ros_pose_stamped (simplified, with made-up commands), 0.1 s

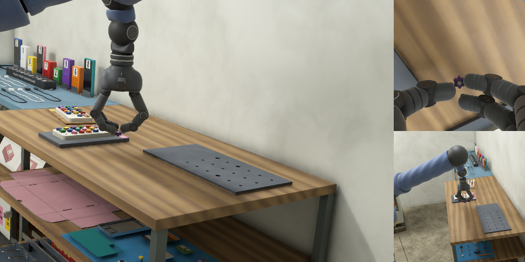R 512 -607 67, 1 -1 -100, 11 99 -1, 6, tips 0 -16 159, 15 14 161, -15 10 160. Base. Camera -1001 -502 429, 95 -20 -22, -18 -98 9
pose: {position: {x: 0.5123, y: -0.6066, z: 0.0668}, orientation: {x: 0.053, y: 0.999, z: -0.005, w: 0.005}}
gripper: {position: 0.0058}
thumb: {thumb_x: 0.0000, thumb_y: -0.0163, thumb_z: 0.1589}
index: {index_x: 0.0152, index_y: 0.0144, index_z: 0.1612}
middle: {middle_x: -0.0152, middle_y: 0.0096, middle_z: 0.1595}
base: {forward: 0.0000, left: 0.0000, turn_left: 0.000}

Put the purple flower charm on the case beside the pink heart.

pose: {position: {x: 0.5376, y: -0.5753, z: 0.0674}, orientation: {x: 0.060, y: 0.998, z: 0.000, w: 0.004}}
gripper: {position: 0.0000}
thumb: {thumb_x: 0.0000, thumb_y: -0.0145, thumb_z: 0.1577}
index: {index_x: 0.0152, index_y: 0.0110, index_z: 0.1597}
middle: {middle_x: -0.0152, middle_y: 0.0095, middle_z: 0.1594}
base: {forward: 0.0000, left: -0.0001, turn_left: 0.000}
